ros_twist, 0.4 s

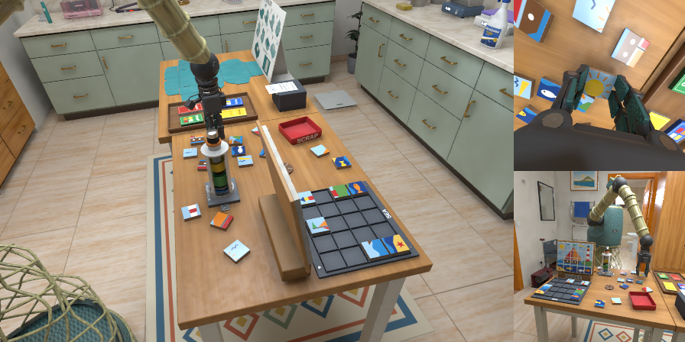R 804 -92 48, 0 0 -100, 47 88 0, 45. Base. Camera 238 -891 653, 53 57 -63, 70 -71 -6

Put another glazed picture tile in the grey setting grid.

twist: {linear: {x: 0.007, y: -0.196, z: 0.055}, angular: {x: 0.00, y: -0.01, z: 0.62}}
gripper: {position: 0.030}
cmd_vel: {linear: {x: 0.000, y: 0.000}, angular: {z: 0.000}}
